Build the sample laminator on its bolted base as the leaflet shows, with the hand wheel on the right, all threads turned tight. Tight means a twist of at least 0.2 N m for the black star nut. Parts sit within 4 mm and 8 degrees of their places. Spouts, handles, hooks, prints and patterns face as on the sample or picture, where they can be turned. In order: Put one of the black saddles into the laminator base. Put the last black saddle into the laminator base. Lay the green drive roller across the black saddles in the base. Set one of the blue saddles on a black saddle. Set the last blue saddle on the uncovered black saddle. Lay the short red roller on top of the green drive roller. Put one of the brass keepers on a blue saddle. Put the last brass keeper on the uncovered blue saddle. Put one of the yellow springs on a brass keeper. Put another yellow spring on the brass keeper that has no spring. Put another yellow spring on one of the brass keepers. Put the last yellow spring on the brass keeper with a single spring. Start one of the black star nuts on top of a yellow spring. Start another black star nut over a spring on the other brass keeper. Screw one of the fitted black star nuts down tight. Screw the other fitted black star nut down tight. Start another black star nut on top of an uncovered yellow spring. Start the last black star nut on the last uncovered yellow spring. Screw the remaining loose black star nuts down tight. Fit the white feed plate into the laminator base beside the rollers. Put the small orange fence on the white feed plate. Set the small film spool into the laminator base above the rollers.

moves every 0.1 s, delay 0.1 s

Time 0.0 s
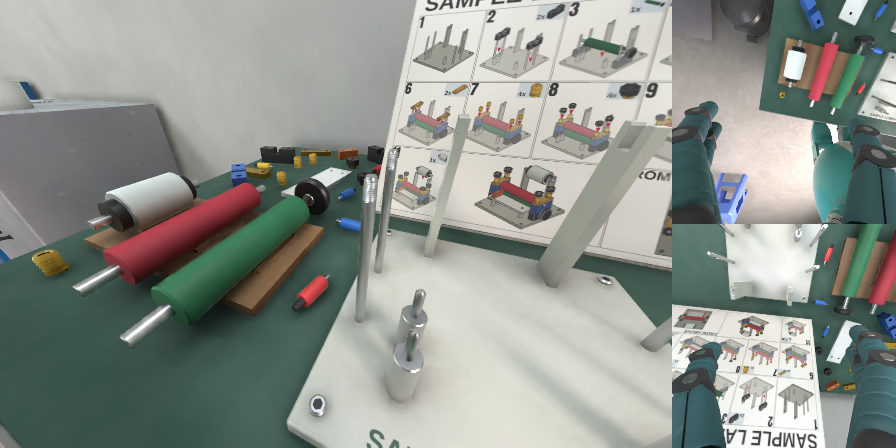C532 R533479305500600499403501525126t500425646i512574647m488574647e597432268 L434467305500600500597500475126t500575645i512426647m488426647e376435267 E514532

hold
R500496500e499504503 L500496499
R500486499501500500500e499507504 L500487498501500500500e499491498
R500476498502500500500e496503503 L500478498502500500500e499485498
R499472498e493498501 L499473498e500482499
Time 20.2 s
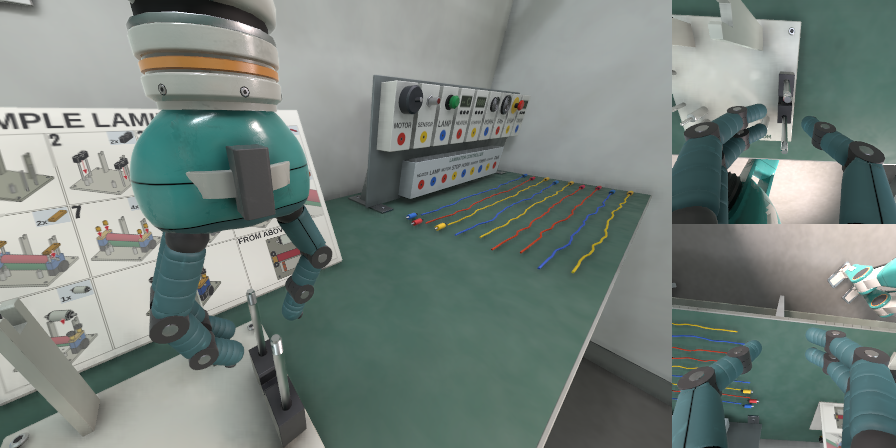C526 R598514294499600501429500429045t500468646i512530646m488530646e636456229 L487537281498600499582502558035t500527646i512475647m488475647e413478282 E500526

L494458500500498500500
L487465500500497501500t500501500i500499500m500498500
L475475500500495501500
L463485500500493501500
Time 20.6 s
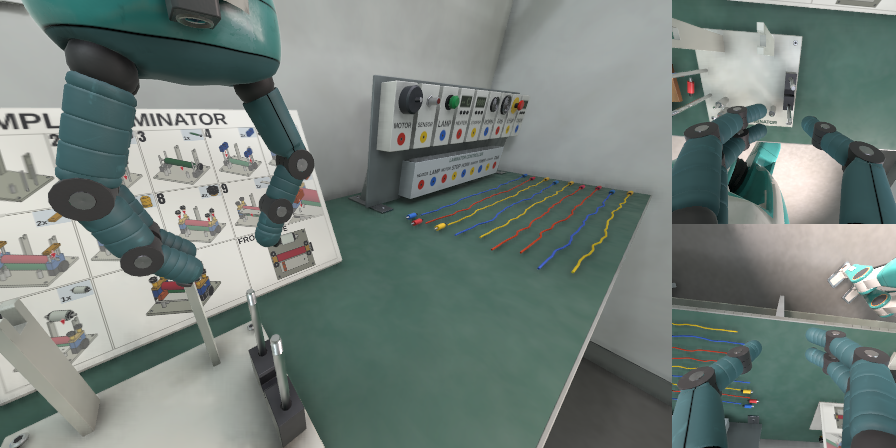C526 R598514294499600501429500429045t500468646i512530646m488530646e636456229 L482521280498600500580502560036t500527646i512474647m488474647e410467280 E500526

L452494500501491500500i500499500
L446499500501489501500
L444501499501489501500
L445502499501489501500
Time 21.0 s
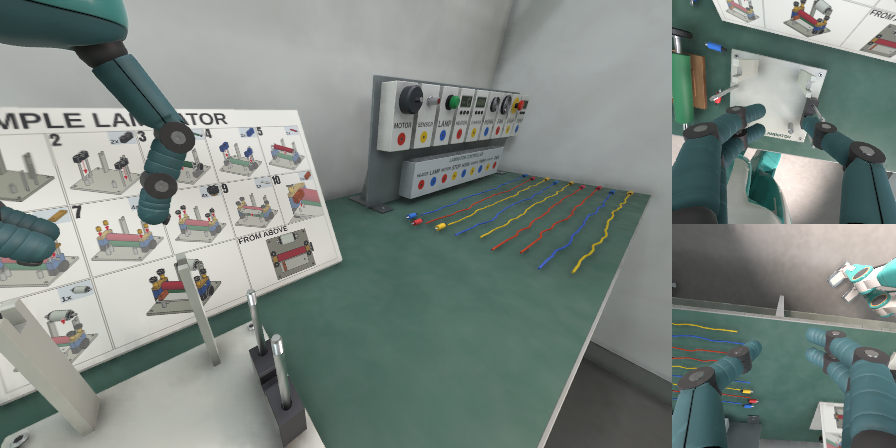C526 R598514294499600501429500429045t500468646i512530646m488530646e636456229 L461518280497600501570501571037t500528646i512473647m488473647e392464269 E500526

L445501499501489501500e462489452
L444501500500489502500e466487450
L444501500500489502500
L444502499501489502500
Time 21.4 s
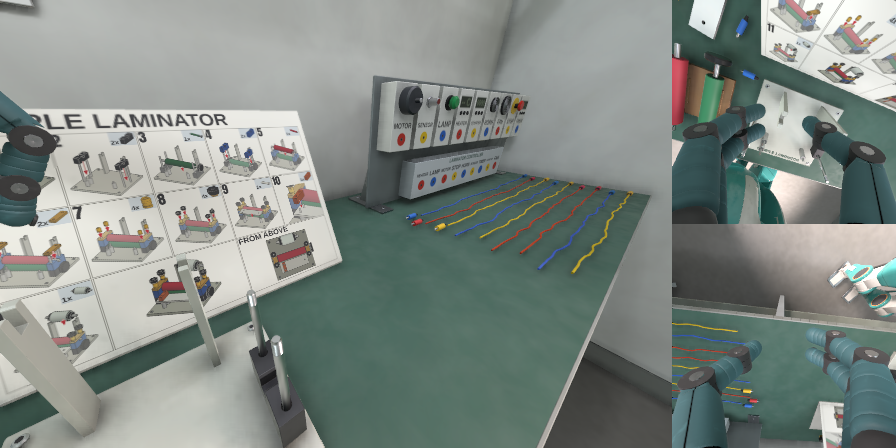C526 R598514294499600501429500429045t500468646i512530646m488530646e636456229 L437519280496600501557501582037t500528646i512473647m488473647e375460248 E500526

L445501499501489502500
L445500500501489502500
L444500500501489501500
L444501500501489501500
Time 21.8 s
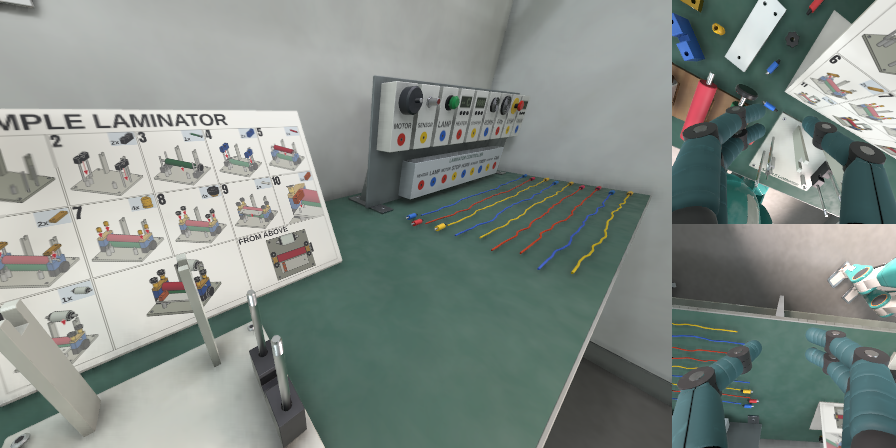C526 R598514294499600501429500429045t500468646i512530646m488530646e636456229 L413519280494600502543501590037t500528646i512473647m488473647e366455227 E500526

L446501502501489502500
L450501506500489502500
L457502516500489502500
L465502528501489502500
